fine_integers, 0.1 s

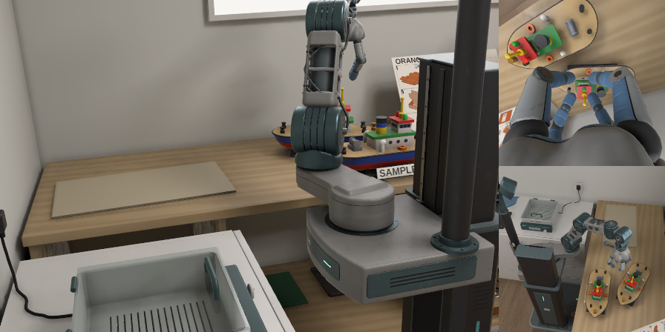R -116 -493 275, 0 -1 -100, 35 -94 1, 40, tips 0 -30 158, 29 0 157, 0 29 158, -29 0 158. Base. Camera 548 1013 557, -22 -92 -32, -97 25 -4
-11555,-49258,27539,30806,5635,-19,4019,0,-2972,15769,2946,0,15735,0,2947,15761,-2914,0,15766,0,0,0

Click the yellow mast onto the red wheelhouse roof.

-11286,-48357,26626,30898,5634,7,4042,0,-2978,15767,2902,0,15729,0,2980,15753,-2925,0,15762,5,-13,-3
